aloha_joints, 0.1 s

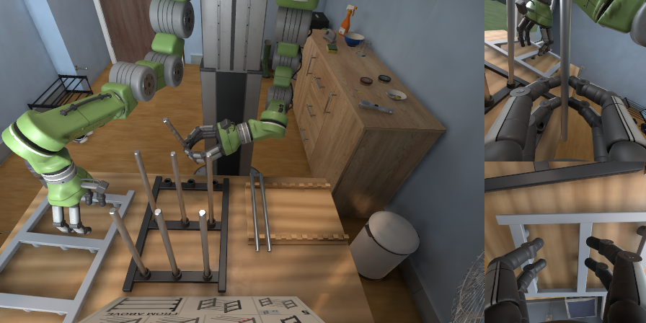R joints 15 39 52 14 48 -132 38, 640 -351 96, 0 0 -100, 100 -9 0, 61, tips 18 -39 147, 18 39 147, -18 39 147, -18 -39 147. L joints -13 -30 66 78 93 -90 77, 455 -117 164, 17 -95 -25, -90 -26 34, 6, tips 19 10 146, 18 -12 146, -18 -12 146, -18 11 146. Torso joints 654. Base. Camera 1008 -4 666, -71 6 -70, 2 100 6
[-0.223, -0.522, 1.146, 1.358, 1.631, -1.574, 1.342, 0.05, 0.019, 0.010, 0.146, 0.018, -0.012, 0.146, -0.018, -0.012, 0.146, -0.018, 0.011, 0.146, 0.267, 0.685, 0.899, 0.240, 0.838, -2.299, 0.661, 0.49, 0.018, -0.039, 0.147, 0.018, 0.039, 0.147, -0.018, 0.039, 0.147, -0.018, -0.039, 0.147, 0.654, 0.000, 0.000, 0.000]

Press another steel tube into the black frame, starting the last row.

[-0.301, -0.384, 1.015, 1.285, 1.724, -1.455, 1.036, 0.00, 0.019, -0.016, 0.131, 0.018, 0.024, 0.124, -0.018, 0.024, 0.123, -0.018, -0.024, 0.123, 0.267, 0.685, 0.899, 0.239, 0.839, -2.300, 0.661, 0.49, 0.018, -0.039, 0.147, 0.018, 0.039, 0.147, -0.018, 0.039, 0.147, -0.018, -0.039, 0.147, 0.654, 0.000, 0.000, 0.000]
